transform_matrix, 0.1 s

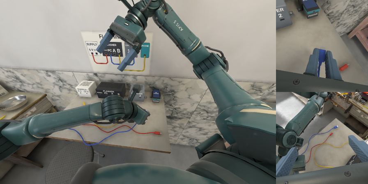R 426 -85 336, -8 73 -68, 90 34 26, 110. L 346 -188 86, 23 -66 -71, -94 -33 1, 15. Base. Head -25 39. Camera 107 -36 439, 70 -33 -63, -43 -90 0
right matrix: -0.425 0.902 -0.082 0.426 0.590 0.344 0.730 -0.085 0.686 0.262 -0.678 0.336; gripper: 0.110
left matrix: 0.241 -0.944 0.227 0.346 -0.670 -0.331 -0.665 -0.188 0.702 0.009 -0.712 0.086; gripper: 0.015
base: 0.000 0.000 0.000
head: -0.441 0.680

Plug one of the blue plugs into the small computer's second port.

right matrix: -0.425 0.902 -0.082 0.426 0.590 0.344 0.730 -0.086 0.686 0.262 -0.678 0.336
left matrix: 0.426 -0.803 0.417 0.381 -0.567 -0.596 -0.569 -0.191 0.705 0.006 -0.709 0.082; gripper: 0.000
